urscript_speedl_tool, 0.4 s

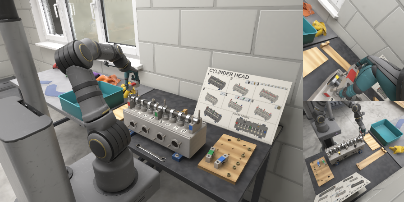R -116 405 1020, -1 100 1, 67 -1 74, 49, tips 12 -2 105, 13 83 105, 6 38 52. Base. Camera 1433, -2 44 90, 100 5 0

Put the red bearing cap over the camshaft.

speedl(in_tool([0.000, -0.001, 0.012, 0.00, 0.00, 0.00]), a=5)
rq_move(147)
set_thumb([0.000, 0.000, 0.000])
set_index([0.000, 0.000, 0.000])
set_middle([0.000, 0.000, 0.000])
set_base([0.000, 0.000, 0.000])
